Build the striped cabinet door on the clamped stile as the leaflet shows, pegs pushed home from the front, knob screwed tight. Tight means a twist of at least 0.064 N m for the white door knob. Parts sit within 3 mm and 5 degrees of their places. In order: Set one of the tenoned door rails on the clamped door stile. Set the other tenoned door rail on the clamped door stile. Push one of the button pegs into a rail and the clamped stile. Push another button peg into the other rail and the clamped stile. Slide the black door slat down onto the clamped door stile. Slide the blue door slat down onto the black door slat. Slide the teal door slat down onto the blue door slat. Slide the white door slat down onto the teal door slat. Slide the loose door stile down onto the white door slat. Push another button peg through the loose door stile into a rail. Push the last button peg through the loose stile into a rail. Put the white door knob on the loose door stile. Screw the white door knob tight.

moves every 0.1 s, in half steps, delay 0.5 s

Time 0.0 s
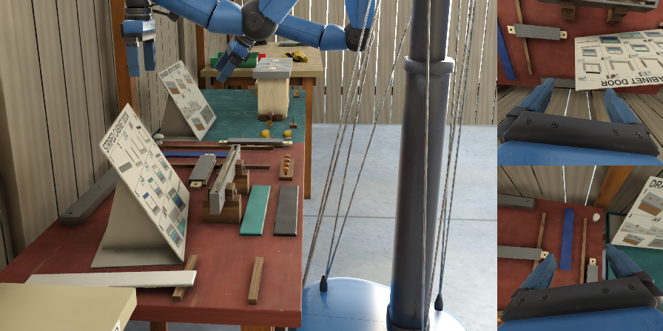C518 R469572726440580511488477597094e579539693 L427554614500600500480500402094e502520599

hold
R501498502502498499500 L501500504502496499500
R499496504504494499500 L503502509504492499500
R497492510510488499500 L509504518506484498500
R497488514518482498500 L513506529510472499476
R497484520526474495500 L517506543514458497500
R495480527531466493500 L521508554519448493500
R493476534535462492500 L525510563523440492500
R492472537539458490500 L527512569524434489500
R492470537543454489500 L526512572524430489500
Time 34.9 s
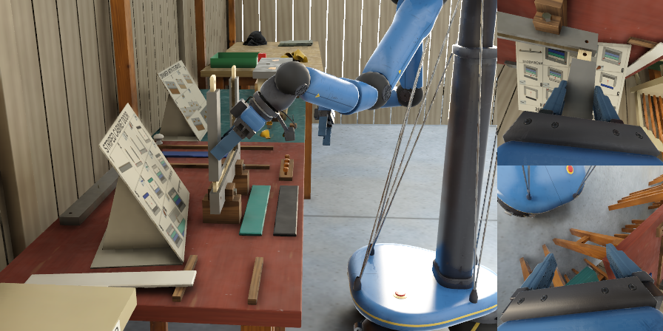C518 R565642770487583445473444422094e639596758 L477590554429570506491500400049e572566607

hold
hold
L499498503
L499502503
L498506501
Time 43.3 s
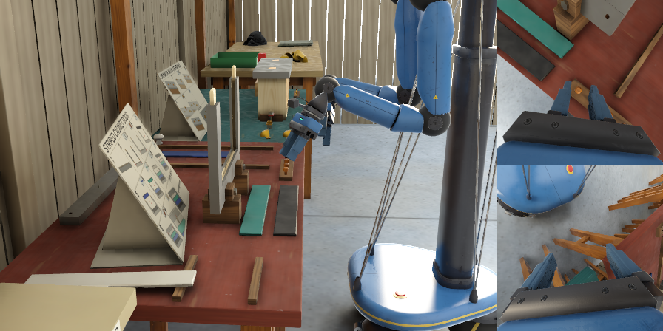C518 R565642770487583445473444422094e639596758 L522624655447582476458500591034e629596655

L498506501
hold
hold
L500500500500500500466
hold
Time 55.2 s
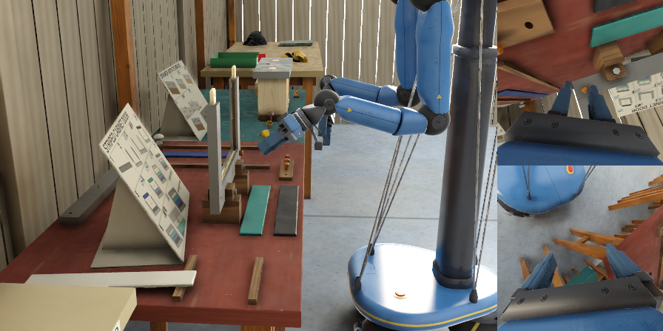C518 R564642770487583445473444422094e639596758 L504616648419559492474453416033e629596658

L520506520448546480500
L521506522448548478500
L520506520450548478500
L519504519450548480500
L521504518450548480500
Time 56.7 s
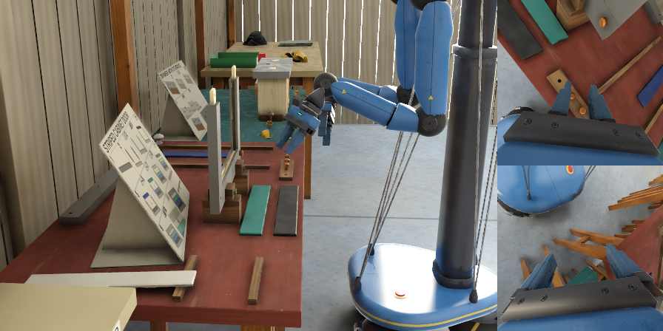C518 R564642770487583445473444422094e639596758 L520620664445581480442481579033e626596655

L500500500
L500500500500500500500
hold
L500500500
L497506499
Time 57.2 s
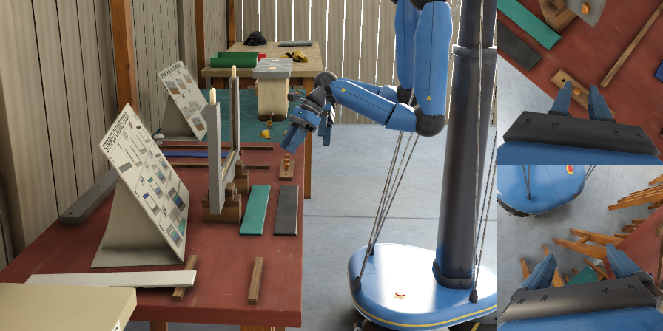C518 R564642770487583445473444422094e639596758 L523621666448582476459500591033e625596655

L497514497
L496524495501500502500
L494530496
L494532496
L492528496
L495522498
L495516498
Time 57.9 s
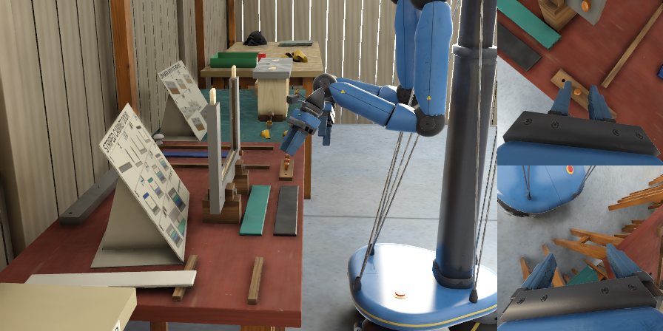C518 R564642770487583445473444422094e639596758 L522623666448582476459500591033e625596655

hold
hold
hold
L502500499498500501466
hold
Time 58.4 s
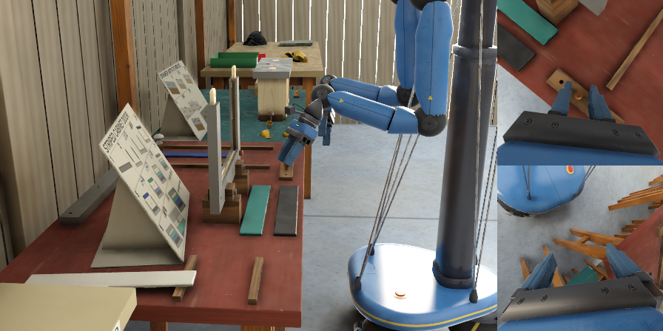C518 R564642770487583445473444422094e639596758 L520631665448582477459500591033e626596655

hold
hold
hold
hold
hold
hold
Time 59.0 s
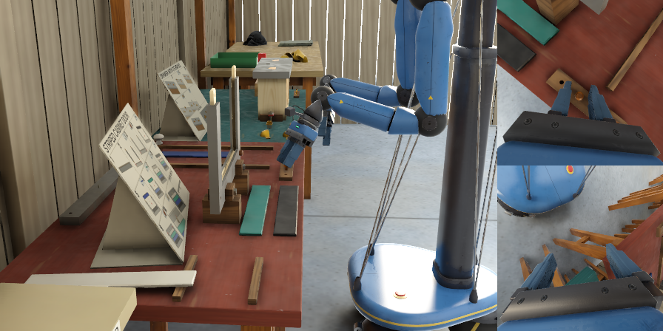C518 R564642770487583445473444422094e639596758 L520631664447581476459500591033e626596655

L500496500
L500490500
L498482501
L500476500
L500468500
L500462500
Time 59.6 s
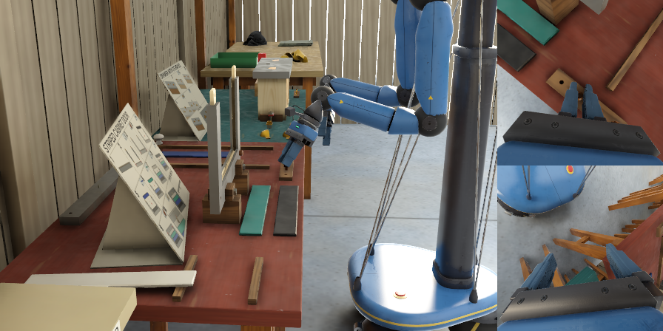C518 R564642770487583445473444422094e639596758 L520631664447582476459500591014e626596655

L500464500
L500474500
L500486500
L500494500
hold
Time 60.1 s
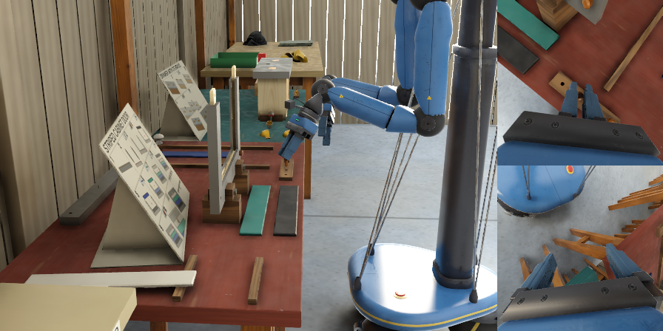C518 R564642770487583445473444422094e639596758 L520625664447581476459500591014e625596655

hold
hold
L497500492504496501500
L494500483509492501500
L490498467515484505500
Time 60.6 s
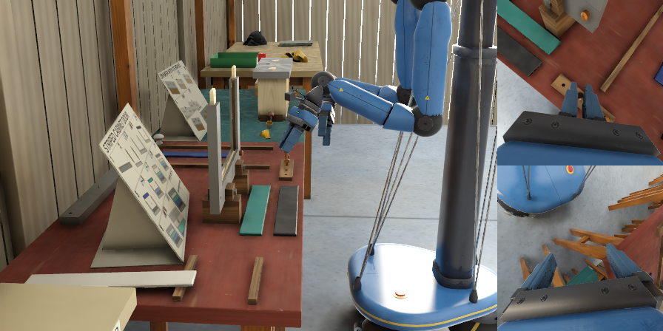C518 R564642770487583445473444422094e639596758 L520620664447582476459500591014e624596655

L489496451522476507500
L485496433529466511500
L481494418535458515500
L479492406542452517500
L476492398547450517500
L477490394547448519500
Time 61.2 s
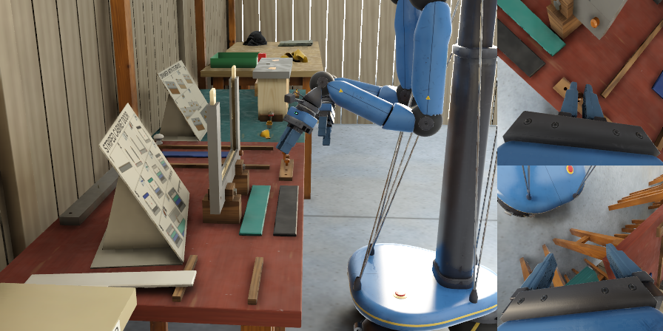C518 R564642770487583445473444422094e639596758 L518620659447582479451491587014e624596656

L478490391547448519500
L478488391547448519500
L481488392547448519500
L482488392550450520500
L484488389550450520500
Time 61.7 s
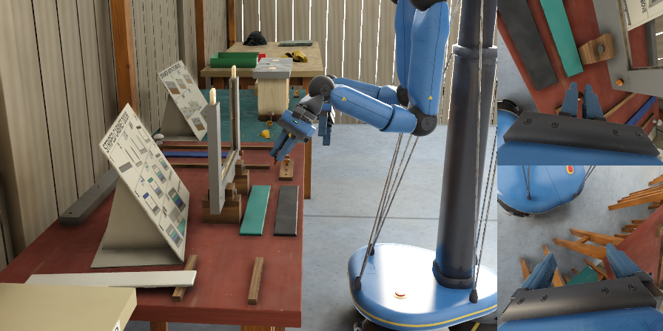C518 R564642770487583445473444422094e639596758 L512618635443582488425455548014e620597657

L486486388550450520500
L486484388550452520500
L487484388550452520500
L490484389550452520500
L492484395547454519500
